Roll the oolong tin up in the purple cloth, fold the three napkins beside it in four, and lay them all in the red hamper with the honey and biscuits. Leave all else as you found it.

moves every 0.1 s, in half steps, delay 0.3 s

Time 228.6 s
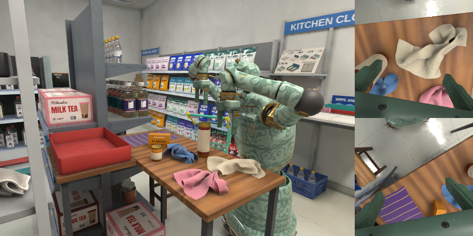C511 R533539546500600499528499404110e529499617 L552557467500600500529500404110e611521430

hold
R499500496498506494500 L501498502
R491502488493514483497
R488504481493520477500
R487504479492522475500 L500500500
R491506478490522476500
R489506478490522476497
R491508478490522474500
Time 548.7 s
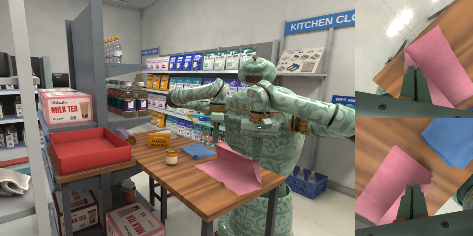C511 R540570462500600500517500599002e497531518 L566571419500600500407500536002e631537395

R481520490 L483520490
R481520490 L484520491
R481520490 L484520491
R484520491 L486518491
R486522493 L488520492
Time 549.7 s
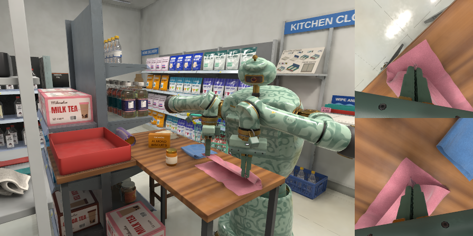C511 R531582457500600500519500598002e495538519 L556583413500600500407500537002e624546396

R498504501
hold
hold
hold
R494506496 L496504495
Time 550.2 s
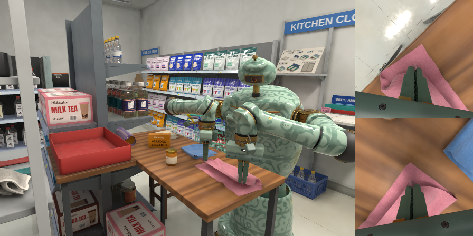C511 R529585456500600500519500598002e495540519 L554586413500600500407500537002e623548396

R486512493 L491508493
R486514493 L488512492
R489514494 L491512495
R494518496 L494516496
R497520499 L497520497
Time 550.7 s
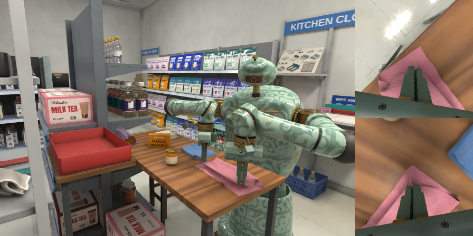C511 R527588455500600500519500598002e495541519 L553588411500600500407500537002e622550396

R498518501 L497520499
R498514501500500500510 L498514501500500500510
R498508501500500500506 L499508498500500500506
R496502501500500500505 L500502496498500501503
R496502501 L500502496
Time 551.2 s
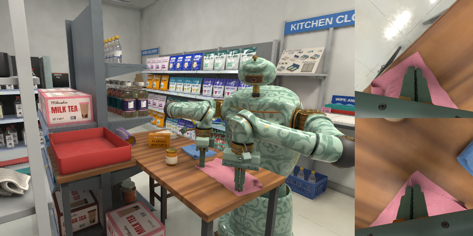C511 R526592454500600500519500598002e494544519 L551593411500600500407500537002e621553397

R495502504500500500505 L502502495500500500508
R495502504 L502502495
R497504503500500500505 L502502493500500500505
R497504503 L502502493
R495502504500500500505 L502502493499500498505
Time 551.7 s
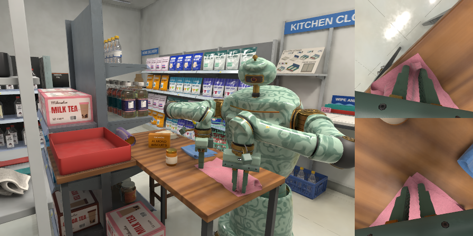C511 R525592455500600500519500598016e494544520 L551593409499600500407500537018e622554397

R495502504 L502502493
R495504504500500500504 L502502495500500500506
L502502495
R497502503
R498494501 L499492498
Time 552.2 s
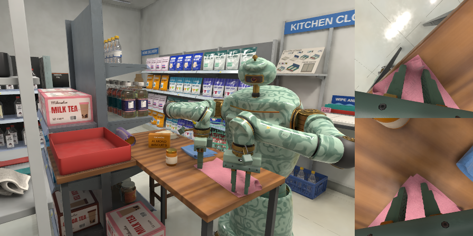C511 R524592455500600499518500598029e493544521 L552593408500600500407500537034e622554397

R498482501 L500480500
R501464502 L503466501
R501456502 L503458501
R503472501 L503470501
R503490501
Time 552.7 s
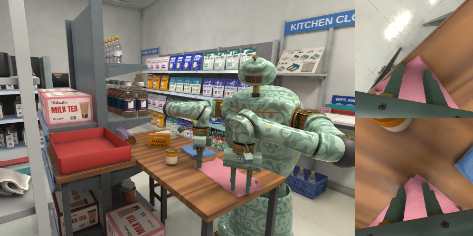C511 R523590455501600500519500598029e493543521 L551590407500600500407500537034e622552397

L500498500
R500498500
R500498500501500502503 L501498502500498500500
R500494500501496502500 L506494504500486500500
R500490500500490500500 L510486504500472500503
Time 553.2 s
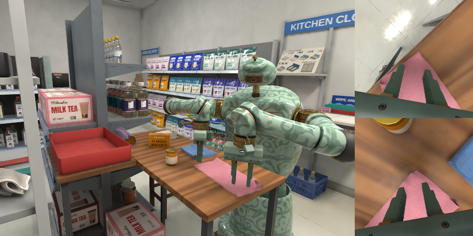C511 R524585456500600500518500598029e494540521 L552586407500600500407500537034e622548397

R500488500500488500500 L513482506500466500500
R498490501500488500500 L513484506500466500500
R500490500500488500500 L513486506500466500500
R500490500500488500504 L514486507500466500500
R500490500500488500500 L514486507500466500500
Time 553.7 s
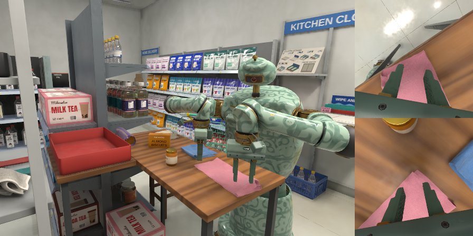C511 R524583455500600500512500599032e494538521 L554583408500600500402500518037e623545396

R500492500500488500500 L512488508500466500503
R500492500500488500500 L512492508500466500500
R500494500500488500500 L513494510500466500500e510494498
R502496499500490500500 L513494510500466500500e510496498
R501496497500490500503 L513496510500464500500e513488499
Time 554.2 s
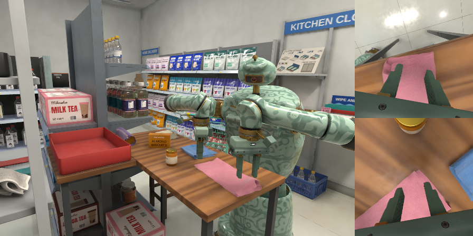C511 R523581455500600500499500600036e494535521 L557580410500600500402500482040e627538396

R501494497498490501500 L513496512500464500500
R501496497498490501500 L513496512500464500500
R501498497500490500500 L513496512500464500500
R501496497500490500500 L514498514501464502503
R503496497500490500500 L514496514501464502500
